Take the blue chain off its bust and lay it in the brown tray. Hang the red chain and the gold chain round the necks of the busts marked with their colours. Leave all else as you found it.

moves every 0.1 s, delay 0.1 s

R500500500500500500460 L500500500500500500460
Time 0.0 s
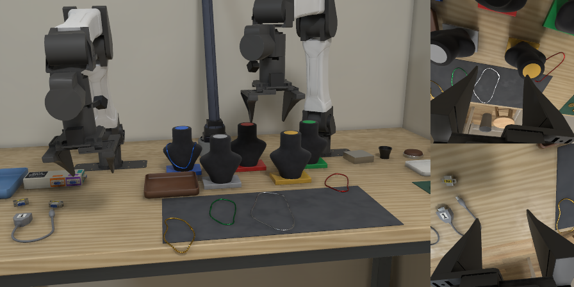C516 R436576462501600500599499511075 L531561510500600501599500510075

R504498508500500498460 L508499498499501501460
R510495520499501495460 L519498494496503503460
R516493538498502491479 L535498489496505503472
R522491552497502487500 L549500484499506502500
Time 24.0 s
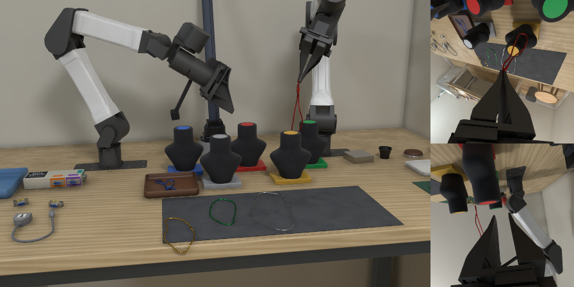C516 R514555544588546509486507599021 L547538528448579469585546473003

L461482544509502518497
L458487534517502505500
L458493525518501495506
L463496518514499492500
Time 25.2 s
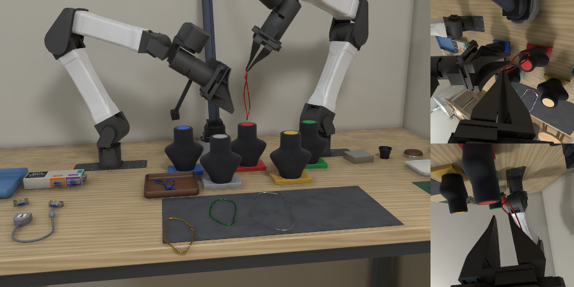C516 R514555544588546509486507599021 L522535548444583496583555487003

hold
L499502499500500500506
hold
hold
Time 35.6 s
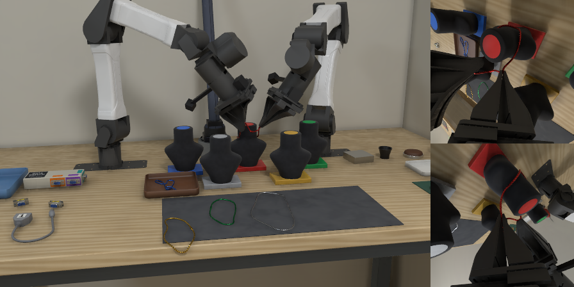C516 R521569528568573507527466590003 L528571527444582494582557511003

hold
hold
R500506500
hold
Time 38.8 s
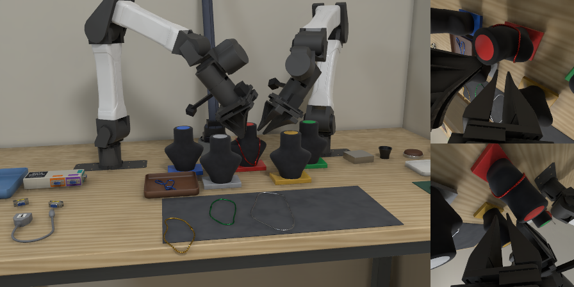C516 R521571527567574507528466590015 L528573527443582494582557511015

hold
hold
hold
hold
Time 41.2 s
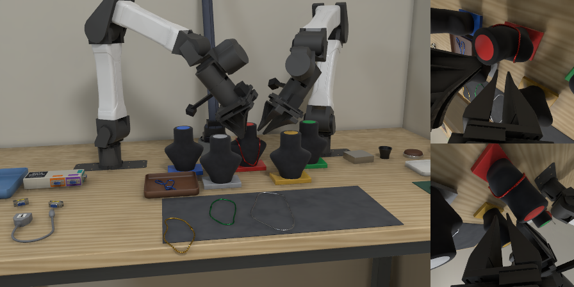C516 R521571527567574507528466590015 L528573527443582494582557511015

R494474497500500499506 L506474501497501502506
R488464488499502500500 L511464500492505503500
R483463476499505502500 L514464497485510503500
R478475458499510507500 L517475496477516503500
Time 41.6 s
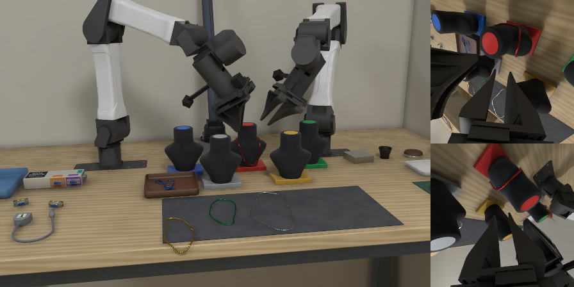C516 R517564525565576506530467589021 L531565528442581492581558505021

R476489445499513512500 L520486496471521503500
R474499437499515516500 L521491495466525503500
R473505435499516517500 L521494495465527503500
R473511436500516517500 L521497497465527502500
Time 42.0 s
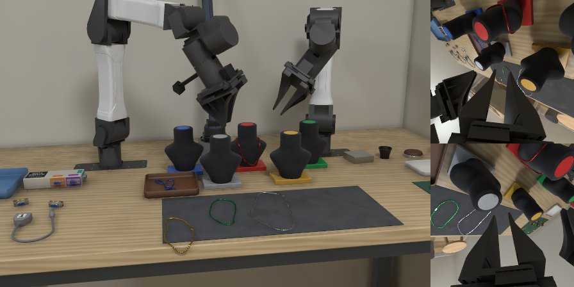C516 R508559504553585495550474582021 L539559525435573478573553458021

R475518437502516517500 L521498497465527502500
R477527440503516516500 L521496495465527503500
R478535443504515516500 L520495492466527504500
R479540444505515516500 L517495493472522504500
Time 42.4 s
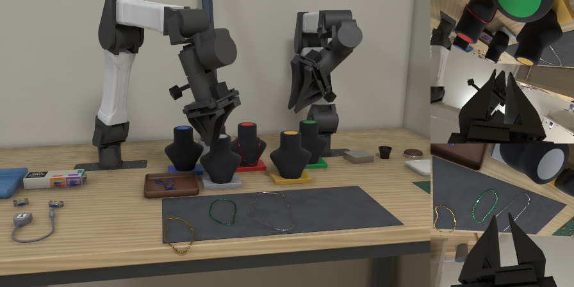C516 R498569478531594489572485567021 L549558521422556473544520412021

R480540445506516516500 L511493495478516503500
R479541445506516516500 L506494496487509502500
R478541448506516516500 L503495497
R479537458506513515500
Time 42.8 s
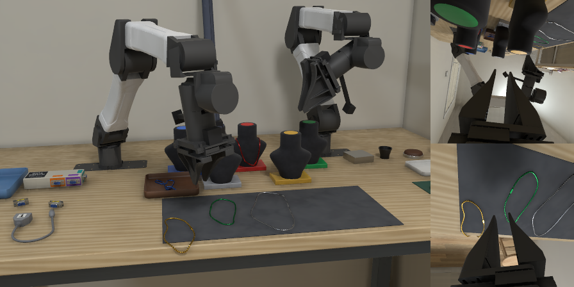C516 R491583456512599490586495551021 L552557520417549475530503405021

R482530470505510513500 L500496498
R487519486504506508500
hold
hold
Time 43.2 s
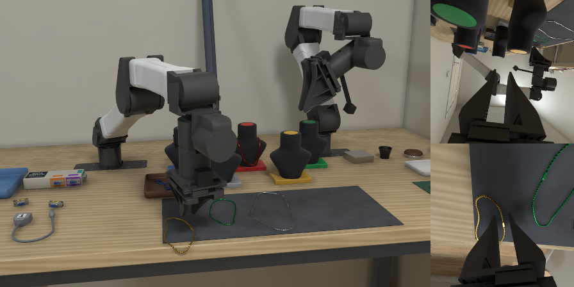C516 R488590447503600492590501544021 L552557520417549475530503405021

R494505503
R493506504
R494505503502500502500
R496501500499499499500
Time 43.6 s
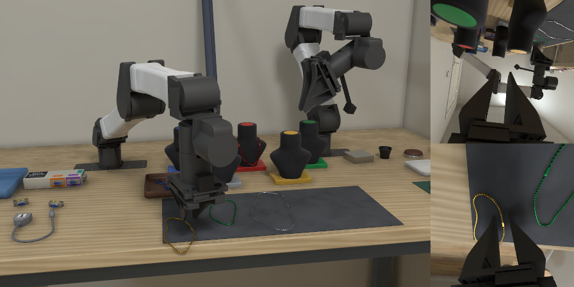C516 R488591446504599491590501544021 L552557520417549475530503405021

R498501496496498497500
R502497492494498495500
R503494492
R502496495
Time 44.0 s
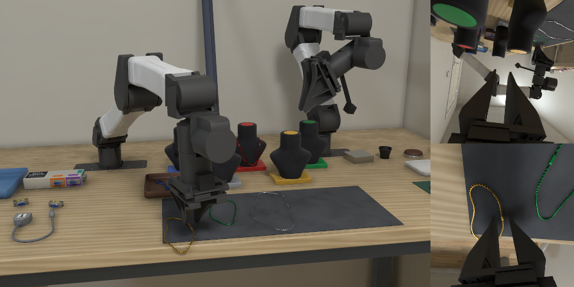C516 R488595445506599488589500546021 L552557520417549475530503405021

hold
R500495499
hold
hold
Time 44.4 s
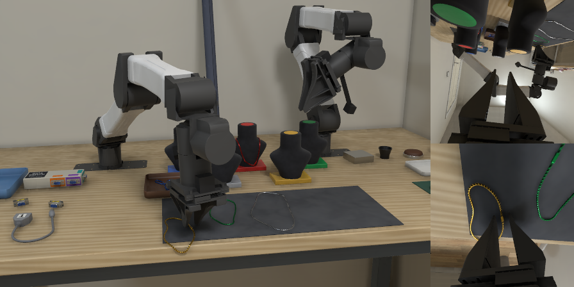C516 R488596445505599488589501546021 L552557520417549475530503405021

R500494500
R498495502
R497498504
R498500504
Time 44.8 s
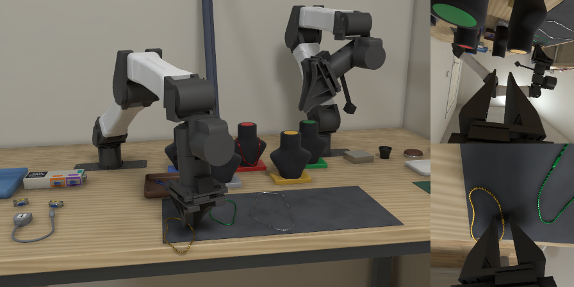C516 R487597447505599488589501546021 L552557520417549475530503405021

R499501503
R499503503
R498504503
hold
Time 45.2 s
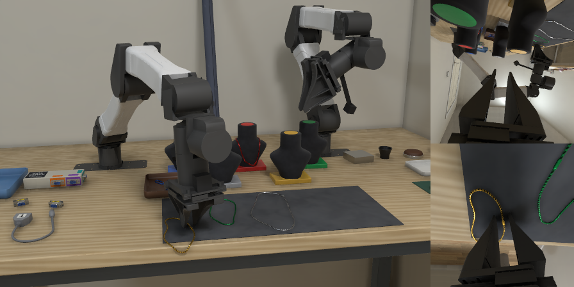C516 R487597447507599486589500546020 L552557520417549475530503405021

R499504503
hold
R499503503501500500486
hold
hold
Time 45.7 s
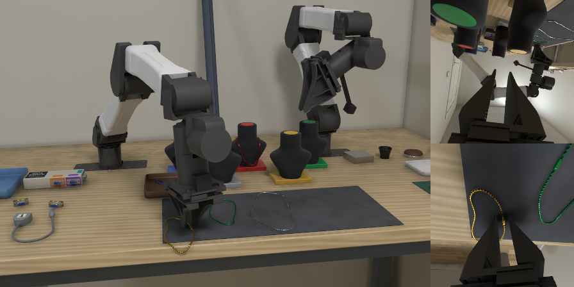C516 R487597447506599485589501546007 L552557520417549475530503405021

hold
R501503503502499499497
hold
R502501504502500499506
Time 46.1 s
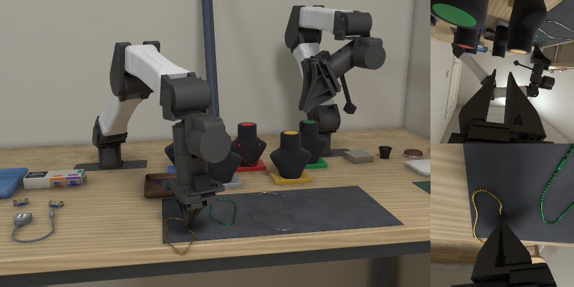C516 R487597447506599485589501546000 L552557520417549475530503405021

R503489502501500498500
R505476501500500497500
R507463502498500497500
R506454503496500496500
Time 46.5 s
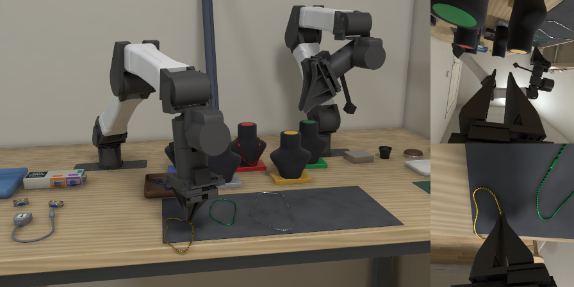C516 R487592447507599485589500546003 L552557520417549475530503405021

R506442506495500495500
R507431508493500493500
R509426511490500491500
R511430517490499490500
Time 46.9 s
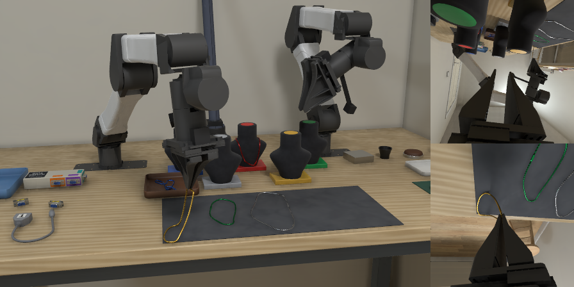C516 R489571449513597477589499546003 L552557520417549475530503405021

R513442526494497491500
R516454534497496492500
R520464542500495492500
R525469548501495492500
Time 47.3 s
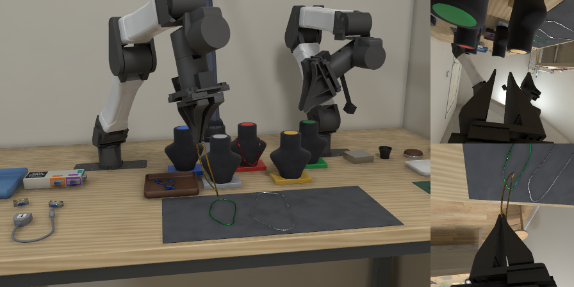C516 R495554460523594473586493550003 L552557520417549475530503405021

R530472552501494491500
R534474554500493490500
R533473555500493491500
R532472556501494492500
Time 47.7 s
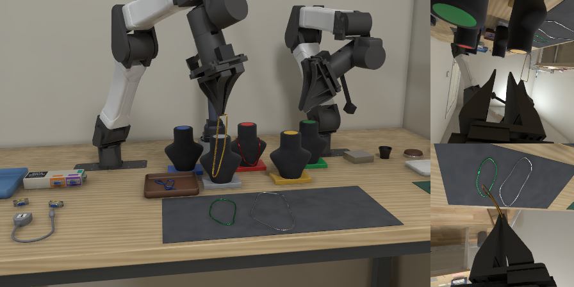C516 R508545479534591476581485557003 L552557520417549475530503405021

R529474556501495493500
R529475554499495493500
R532473553497495491500
R535471551496495489500
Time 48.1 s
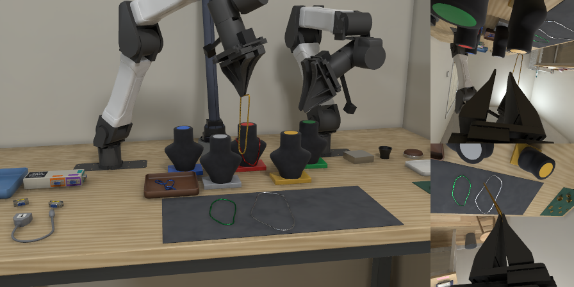C516 R519540497540589480576480562003 L552557520417549475530503405021

R539476548497494488500
R542483544498494488500
R540490537499495490500
R537495529500496492500
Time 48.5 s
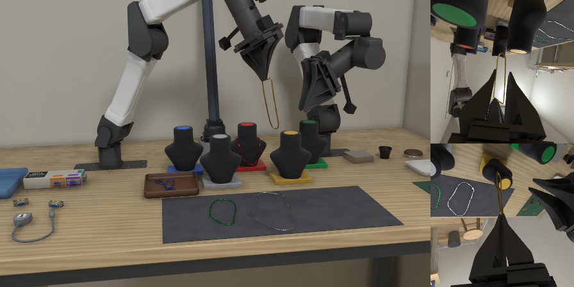C516 R535532517554582482566471569003 L552557520417549475530502405021

R533500522501496494500
R527503516502497495500
R518503509
R510501505
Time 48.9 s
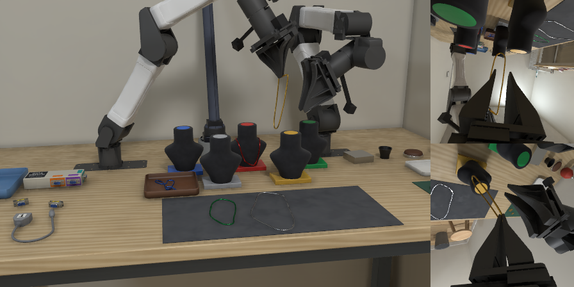C516 R544532523559579485562467571003 L552557520417549475530502405021

hold
R505500503501499499500
hold
hold
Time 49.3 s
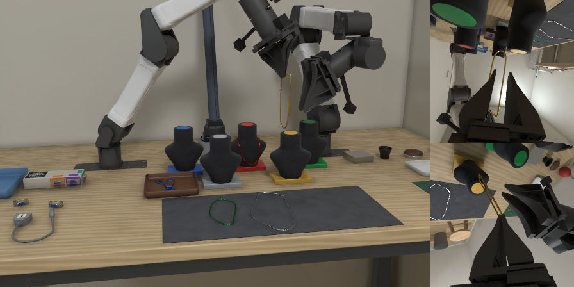C516 R545532523560578485561466571003 L552557520417549475530502405021

hold
hold
hold
hold
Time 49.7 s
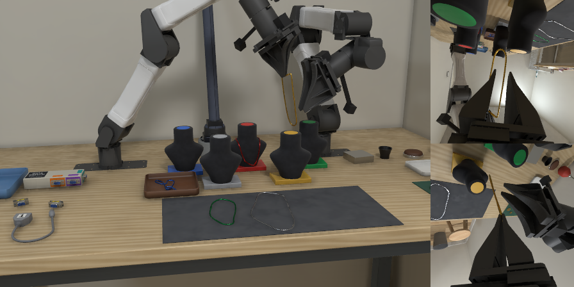C516 R545532523561578485561466572003 L552557520417549475530502405021

hold
hold
hold
hold
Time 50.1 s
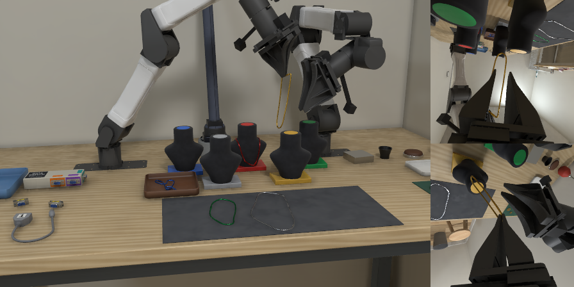C516 R545532523561578485561466572003 L552557520417549475530502405021

hold
hold
hold
hold
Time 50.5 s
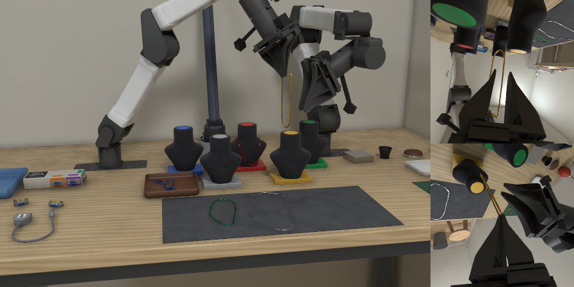C516 R545532523561578485561466572003 L552557520417549475530502405021

hold
hold
hold
hold
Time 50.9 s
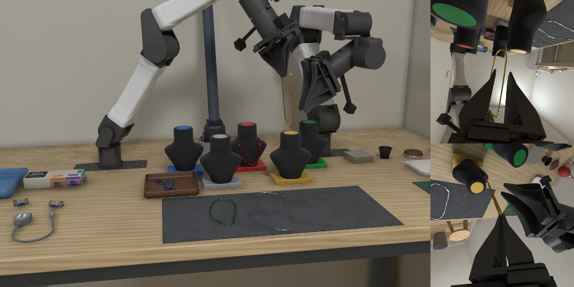C516 R545532523561578485561466572003 L552557520417549475530502405021

hold
hold
hold
hold
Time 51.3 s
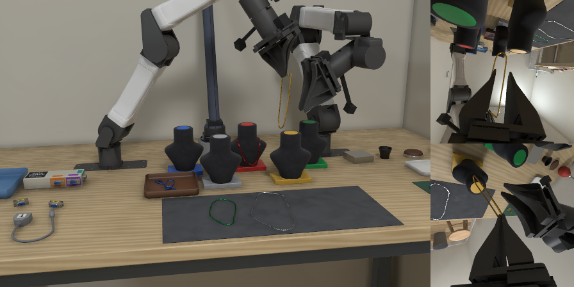C516 R545532523561578485561466572003 L552557520417549475530502405021

hold
hold
hold
hold
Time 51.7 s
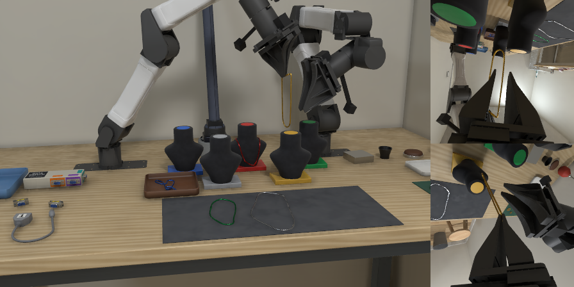C516 R545532523561578485561466572003 L552557520417549475530502405021

hold
hold
hold
hold
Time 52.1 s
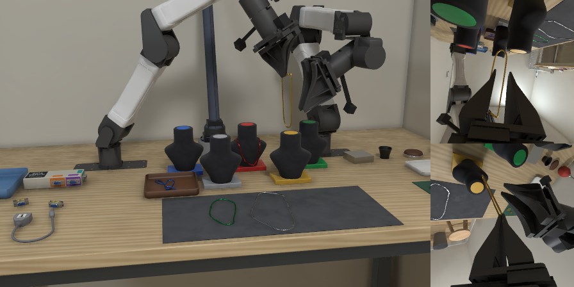C516 R545532523561578485561466572003 L552557520417549475530502405021

hold
hold
hold
hold
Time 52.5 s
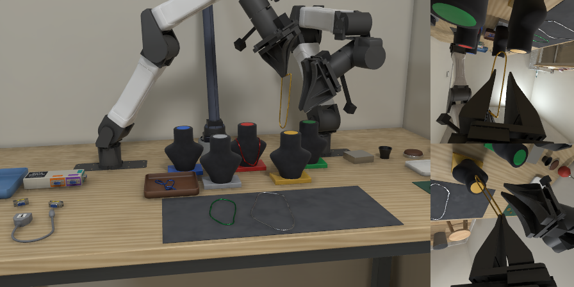C516 R545532523561578485561466572003 L552557520417549475530502405021

hold
hold
hold
L500497499499500501500
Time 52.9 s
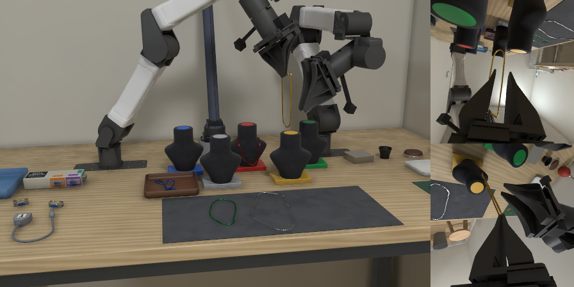C516 R545532523561578485561466572003 L552557520417549475530502405021

hold
hold
hold
hold
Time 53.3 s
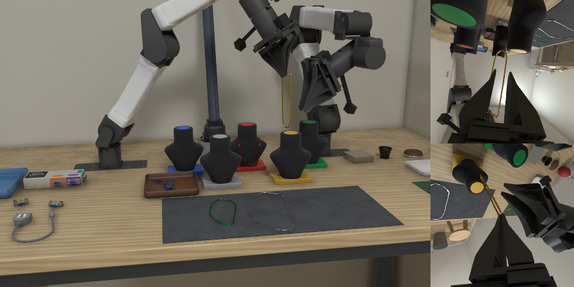C516 R545532523561578485561466572003 L552557520417549475530502405021

hold
hold
hold
hold
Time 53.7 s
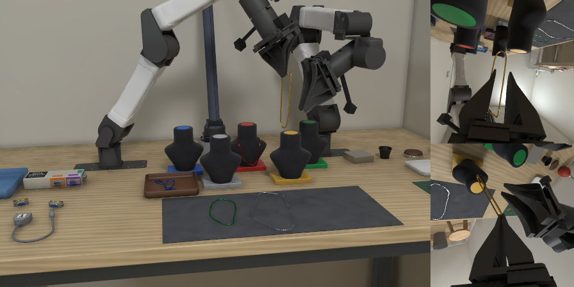C516 R545532523561578485561466572003 L552557520417549475530502405021

hold
hold
hold
hold
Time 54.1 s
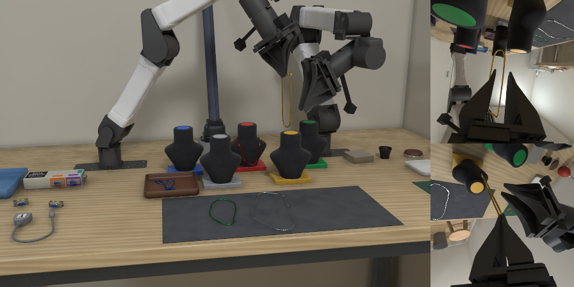C516 R545532523561578485561466572003 L552557520417549475530502405021

hold
hold
hold
hold
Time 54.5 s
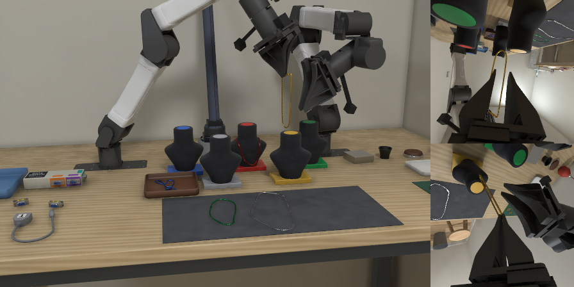C516 R545532523561578485561466572003 L552557520417549475530502405021

hold
hold
hold
hold
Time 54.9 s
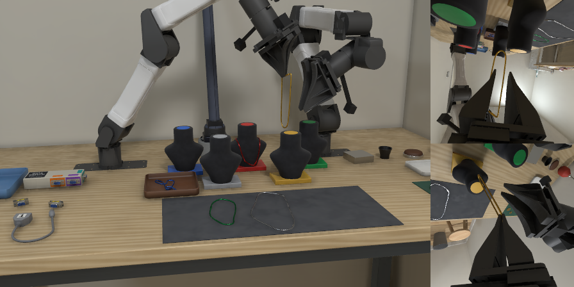C516 R545532523561578485561466572003 L552557520417549475530502405021

hold
hold
hold
hold
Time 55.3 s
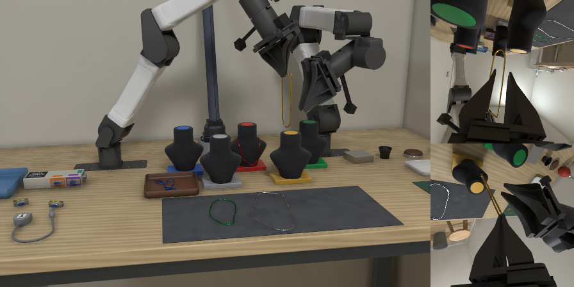C516 R545532523561578485561466572003 L552557520417549475530502405021

hold
hold
hold
hold
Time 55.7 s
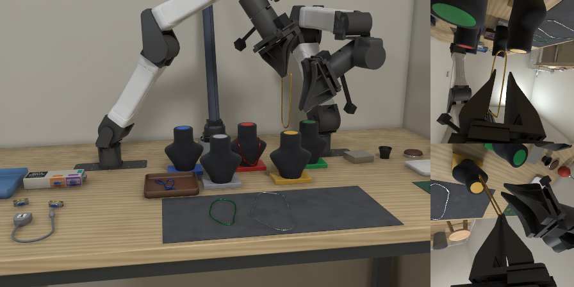C516 R545532523561578485561466572003 L552557520417549475530502405021

hold
hold
hold
hold
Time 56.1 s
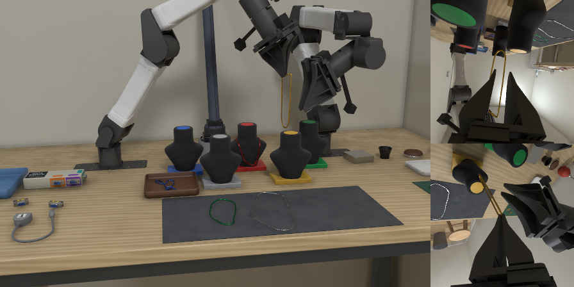C516 R545532523561578485561466572003 L552557520417549475530502405021

hold
hold
hold
hold
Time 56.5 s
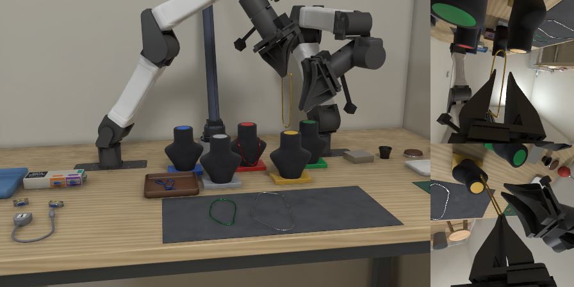C516 R545532523561578485561466572003 L552557520417549475530502405021

L494498497500500500500
L489499495
L483498493499501499500
L480499493
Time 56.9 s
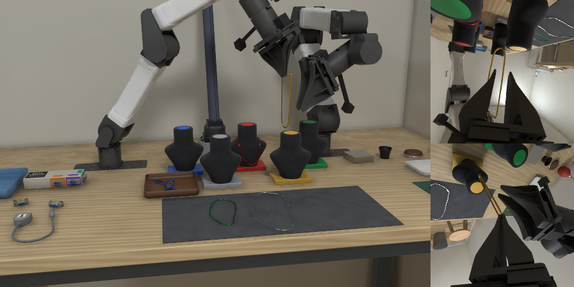C516 R545532523561578485561466572003 L548556518417549475529502404021

L482500494
L488502496
L494502498
hold
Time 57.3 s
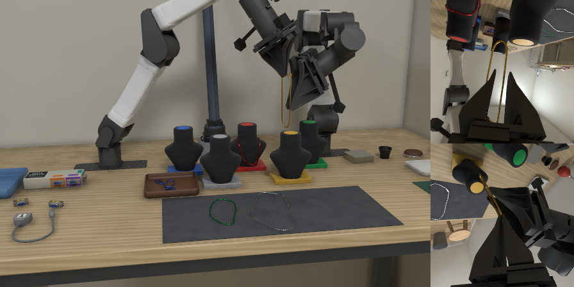C516 R545532523561578485561466572003 L543555517416549476529502404021

hold
hold
L500503501500499499485
hold
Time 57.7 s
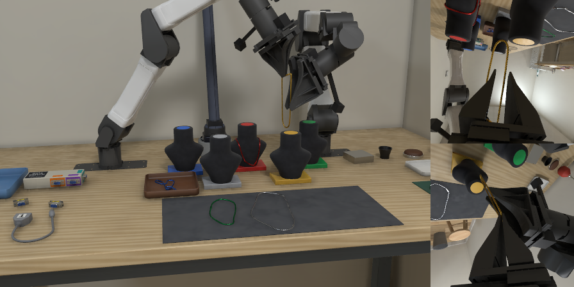C516 R545532523561578485561466572003 L543555517416549476529502404021

hold
L501502500500500500500
hold
hold
